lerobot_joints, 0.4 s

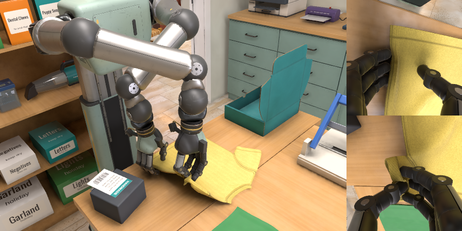R joints 104 9 -122 71 -73 18 60, 621 -126 94, 1 -14 -99, 0 99 -14, 0, tips 0 -4 141, 23 2 144, 0 13 147, -23 2 144. L joints 95 -20 -117 72 -74 14 103, 448 -116 23, 0 17 -98, -19 97 17, 40, tips 0 29 144, 23 -28 146, 0 -29 146, -23 -29 146. Torso joints 790. Base. Camera 1128 -559 706, -67 52 -52, 65 76 -7
{"right_j1.pos": 104.0, "right_j2.pos": 9.1, "right_j3.pos": -121.9, "right_j4.pos": 70.9, "right_j5.pos": -73.4, "right_j6.pos": 18.1, "right_j7.pos": 60.2, "right_grip.pos": 0, "right_thumb_x.pos": 0.0, "right_thumb_y.pos": -3.7, "right_thumb_z.pos": 141.5, "right_index_x.pos": 23.0, "right_index_y.pos": 2.1, "right_index_z.pos": 143.9, "right_middle_x.pos": 0.0, "right_middle_y.pos": 12.8, "right_middle_z.pos": 147.2, "right_ring_x.pos": -23.0, "right_ring_y.pos": 2.0, "right_ring_z.pos": 143.7, "left_j1.pos": 95.5, "left_j2.pos": -20.4, "left_j3.pos": -116.6, "left_j4.pos": 72.3, "left_j5.pos": -74.3, "left_j6.pos": 13.7, "left_j7.pos": 103.2, "left_grip.pos": 32, "left_thumb_x.pos": 0.0, "left_thumb_y.pos": 29.0, "left_thumb_z.pos": 144.1, "left_index_x.pos": 23.0, "left_index_y.pos": -28.0, "left_index_z.pos": 146.1, "left_middle_x.pos": 0.0, "left_middle_y.pos": -29.1, "left_middle_z.pos": 146.2, "left_ring_x.pos": -23.0, "left_ring_y.pos": -28.6, "left_ring_z.pos": 146.2, "t1.pos": 789.7, "forward.pos": 0.0, "left.pos": 0.0, "turn_left.pos": 0.0}

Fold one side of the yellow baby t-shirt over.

{"right_j1.pos": 104.0, "right_j2.pos": 9.1, "right_j3.pos": -121.9, "right_j4.pos": 70.9, "right_j5.pos": -73.4, "right_j6.pos": 18.1, "right_j7.pos": 60.2, "right_grip.pos": 0, "right_thumb_x.pos": 0.0, "right_thumb_y.pos": 3.3, "right_thumb_z.pos": 137.6, "right_index_x.pos": 23.0, "right_index_y.pos": 2.3, "right_index_z.pos": 143.5, "right_middle_x.pos": 0.0, "right_middle_y.pos": 1.4, "right_middle_z.pos": 142.9, "right_ring_x.pos": -23.0, "right_ring_y.pos": 2.4, "right_ring_z.pos": 143.4, "left_j1.pos": 95.2, "left_j2.pos": -17.7, "left_j3.pos": -115.7, "left_j4.pos": 75.1, "left_j5.pos": -71.6, "left_j6.pos": 11.8, "left_j7.pos": 101.5, "left_grip.pos": 0, "left_thumb_x.pos": 0.0, "left_thumb_y.pos": 3.9, "left_thumb_z.pos": 137.3, "left_index_x.pos": 23.0, "left_index_y.pos": -10.6, "left_index_z.pos": 142.5, "left_middle_x.pos": 0.0, "left_middle_y.pos": -11.2, "left_middle_z.pos": 142.5, "left_ring_x.pos": -23.0, "left_ring_y.pos": -11.2, "left_ring_z.pos": 142.5, "t1.pos": 789.7, "forward.pos": -0.1, "left.pos": 0.0, "turn_left.pos": 0.0}
